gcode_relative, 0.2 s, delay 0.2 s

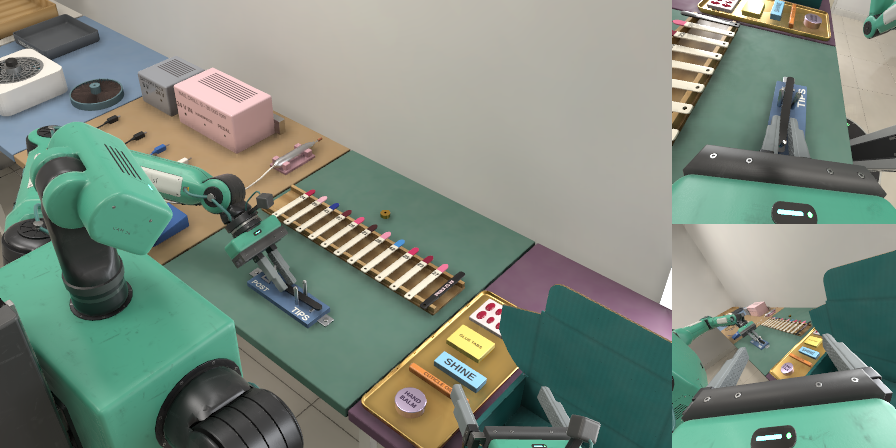R 342 -439 241, 60 79 -14, 76 -61 -22, 110. L 441 96 32, 1 -78 -63, -100 -1 1, 13. Base. Camera -228 -728 1030, 54 55 -63, 70 -72 -3

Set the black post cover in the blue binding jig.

T2 G91 G1 X-0.2 Y7.2 Z0.3 A0.0 B0.0 C0.0 S8.9
